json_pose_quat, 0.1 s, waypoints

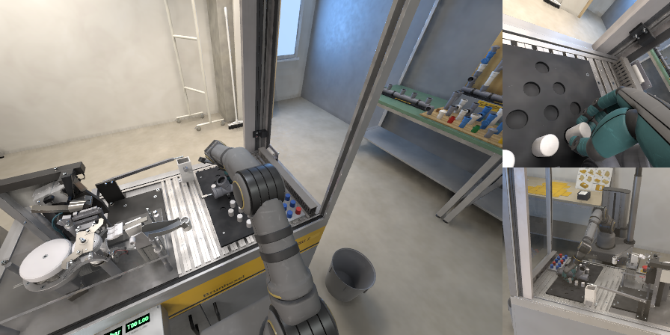R 612 -69 26, -8 9 -99, 57 -81 -12, 15, tips 13 26 104, 18 54 105, 3 54 105. Base. Camera 17 122 619, 69 -33 -65, -43 -90 0
{"arm": {"position": [0.612, -0.069, 0.026], "rotation": [0.054, -0.952, -0.300, 0.026], "gripper": 0.015, "thumb": [0.013, 0.026, 0.104], "index": [0.018, 0.054, 0.105], "middle": [0.003, 0.054, 0.105]}, "base": [0.000, 0.000, 0.000]}

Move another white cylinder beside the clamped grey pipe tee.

{"arm": {"position": [0.612, -0.069, 0.023], "rotation": [0.047, -0.952, -0.301, 0.027], "gripper": 0.001, "thumb": [0.013, 0.030, 0.102], "index": [0.018, 0.050, 0.104], "middle": [0.004, 0.053, 0.105]}}
